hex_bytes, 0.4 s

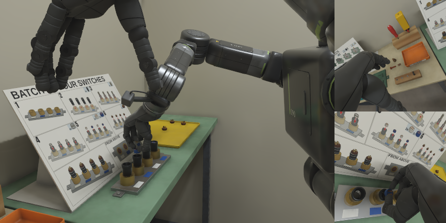R -86 269 700, -1 100 0, -69 -1 72, 5, tips 17 32 107, 18 60 108, 7 44 67, -10 42 59, -21 41 54. L -73 32 314, 0 100 0, 99 0 -13, 96, tips 15 12 123, 21 -106 124, 4 -106 125, -13 -107 122, -28 -104 102. Base. Camera 343, 0 22 98, 100 2 0

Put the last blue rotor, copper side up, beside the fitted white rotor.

8087F783E800800800F958008008008008008008008008008017F380F800800800800800800800800800000800800800800800800800800800800800800800800800800800800
